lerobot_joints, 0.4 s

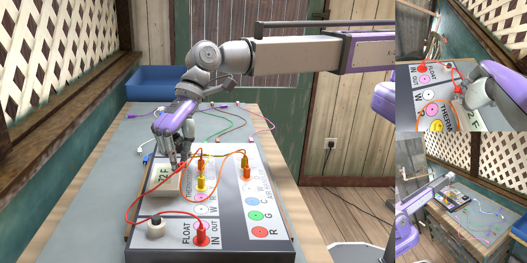R joints -17 91 211 26 -61 -26, 761 318 138, -13 15 -98, 76 65 0, 0, tips 14 41 122, 16 63 122, 7 33 71, -8 29 65, -17 31 57. Torso joints 686. Base. Camera 738 908 467, -2 -92 -40, -100 2 0
{"j1.pos": -17.2, "j2.pos": 90.5, "j3.pos": 211.2, "j4.pos": 25.8, "j5.pos": -61.0, "j6.pos": -26.2, "grip.pos": 0, "thumb_x.pos": 13.8, "thumb_y.pos": 40.6, "thumb_z.pos": 122.0, "index_x.pos": 15.6, "index_y.pos": 63.5, "index_z.pos": 122.4, "middle_x.pos": 6.6, "middle_y.pos": 32.5, "middle_z.pos": 71.3, "ring_x.pos": -7.7, "ring_y.pos": 29.2, "ring_z.pos": 64.6, "little_x.pos": -16.7, "little_y.pos": 30.9, "little_z.pos": 56.9, "t1.pos": 686.2, "forward.pos": 0.0, "left.pos": 0.0, "turn_left.pos": 0.0}

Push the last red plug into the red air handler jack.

{"j1.pos": -18.7, "j2.pos": 88.0, "j3.pos": 188.2, "j4.pos": 39.1, "j5.pos": -63.0, "j6.pos": -21.8, "grip.pos": 0, "thumb_x.pos": 14.9, "thumb_y.pos": 51.1, "thumb_z.pos": 118.1, "index_x.pos": 17.0, "index_y.pos": 54.0, "index_z.pos": 120.6, "middle_x.pos": 6.6, "middle_y.pos": 32.3, "middle_z.pos": 70.7, "ring_x.pos": -8.0, "ring_y.pos": 29.4, "ring_z.pos": 63.3, "little_x.pos": -16.0, "little_y.pos": 30.9, "little_z.pos": 58.5, "t1.pos": 686.2, "forward.pos": -0.1, "left.pos": 0.1, "turn_left.pos": 0.0}
